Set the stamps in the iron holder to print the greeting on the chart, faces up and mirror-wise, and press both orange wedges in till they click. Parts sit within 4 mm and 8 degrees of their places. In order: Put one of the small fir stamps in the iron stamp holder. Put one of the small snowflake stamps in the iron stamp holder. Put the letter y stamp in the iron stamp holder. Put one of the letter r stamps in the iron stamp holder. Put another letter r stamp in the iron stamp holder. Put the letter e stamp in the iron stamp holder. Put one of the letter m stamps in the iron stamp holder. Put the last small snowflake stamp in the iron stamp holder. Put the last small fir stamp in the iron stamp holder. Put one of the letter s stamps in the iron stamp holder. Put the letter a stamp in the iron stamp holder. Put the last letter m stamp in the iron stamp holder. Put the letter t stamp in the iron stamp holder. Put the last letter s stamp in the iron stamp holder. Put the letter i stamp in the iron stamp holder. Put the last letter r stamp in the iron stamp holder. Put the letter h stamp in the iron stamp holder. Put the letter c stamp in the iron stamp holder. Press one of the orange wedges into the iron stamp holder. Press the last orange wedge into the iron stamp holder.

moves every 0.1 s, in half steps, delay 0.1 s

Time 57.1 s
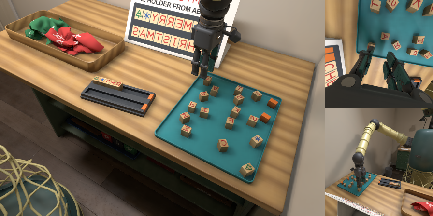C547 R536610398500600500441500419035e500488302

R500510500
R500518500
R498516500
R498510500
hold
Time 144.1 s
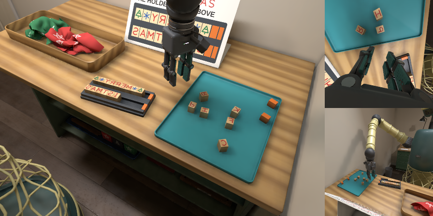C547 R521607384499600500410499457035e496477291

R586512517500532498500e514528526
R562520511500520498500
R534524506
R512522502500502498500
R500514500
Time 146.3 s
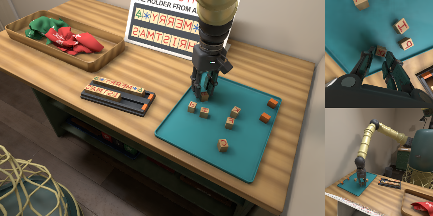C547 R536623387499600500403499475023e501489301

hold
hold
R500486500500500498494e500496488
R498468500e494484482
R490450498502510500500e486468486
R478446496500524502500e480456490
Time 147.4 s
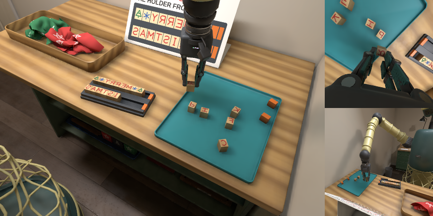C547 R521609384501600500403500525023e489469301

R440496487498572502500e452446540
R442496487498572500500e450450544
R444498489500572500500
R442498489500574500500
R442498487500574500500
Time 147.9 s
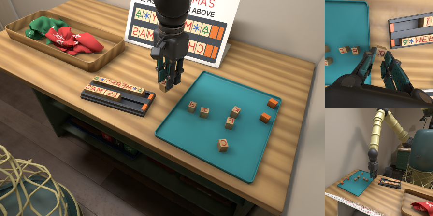C547 R505608381500600500442500582023e474454314

R440498487500572502500
R438500487500572502500
R434500485498570500500
R430502485498568500500e438470549
R434504485500558500500e448480540
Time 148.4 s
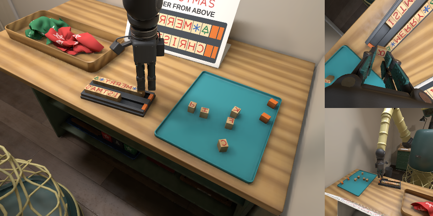C547 R488608377500600500508500600023e456444329

R444510487500544502500
R464516492500526502500
R482520496500510500500
R494516500500502500500
R498510500
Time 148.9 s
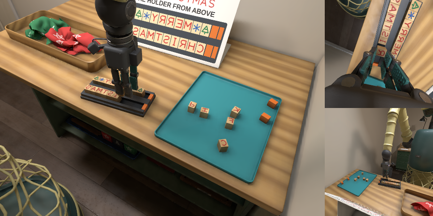C547 R477612375500600500536500593023e450444337

R500504500
hold
hold
R500510500
R500520498
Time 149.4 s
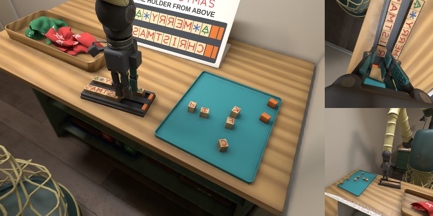C547 R477614375500600500536500593023e451445338

R500524500
R498522500
R498518500
R496516502
R496514502
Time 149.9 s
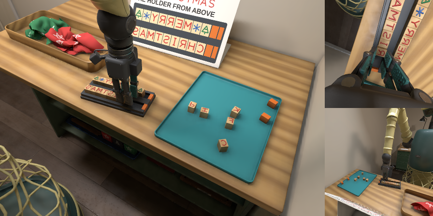C547 R477620375500600500536500593023e453449341

R498512500
R498504500
R498502500
hold
hold
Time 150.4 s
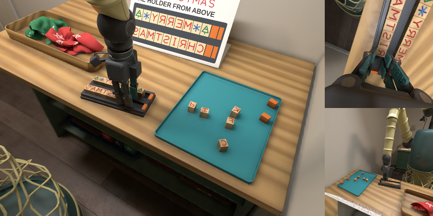C547 R477621375500600500536500593023e453450343

R498500500500500500512
R498498500
R498486500
R502470500500502500500
R518454496500516500500
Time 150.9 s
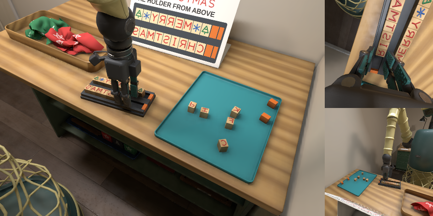C547 R477618375500600500537499593035e452448341

R536446490498532500500
R560454485500548500500e498480462
R578470481500560500500
R584482479500566500500
R580490483500568500500
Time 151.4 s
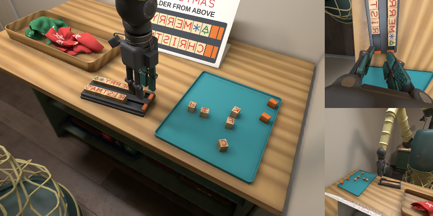C547 R494608370500600500576500565035e452443333

R576496483500568500500
R576498483498568500500
R580500481498566498500e514520520
R580500481500566498500
R584502479500566498500
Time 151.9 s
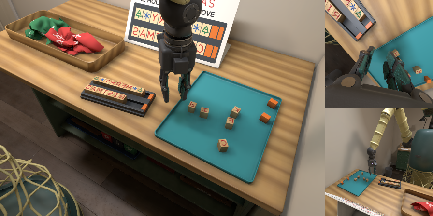C547 R516607365499600500600501506035e456449337

R584504479500560498500
R574510483500546498500
R556518487500532500500
R532522492498516500500
R512520496
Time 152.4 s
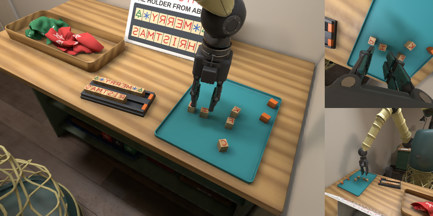C547 R533611361499600500594501467035e463457342

R500514500500500498500
R498506500
hold
hold
R500500502
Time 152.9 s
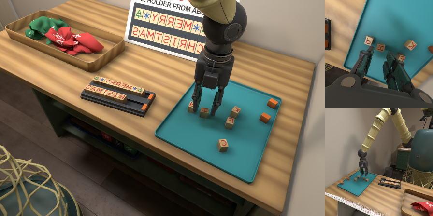C547 R534613361500600500594500467035e464459342

hold
R500502500500500500496
R500510500500496500500
R502520502500494500500
R502530502500496500500
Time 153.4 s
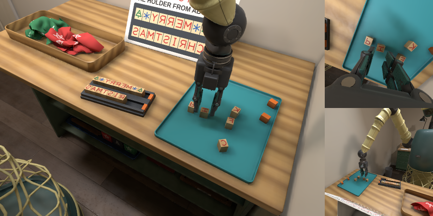C547 R534615361500600500595500469031e466460342

R500534500
R498528500
R498520500
R500514500
R500508500500500500487
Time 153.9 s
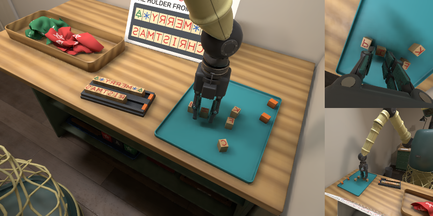C547 R534622361500600500595500470031e469465343

hold
R498502500
hold
hold
R500486500500500500494
R498468500500498500500e486478490
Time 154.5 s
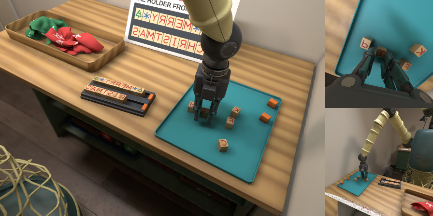C547 R534623361500600500595500470023e469464343

R492452502500492500500e478464484
R480446504500482500500e470458484
R456454512500466500500e466454480
R432468515500448500500
R422480517500438500500
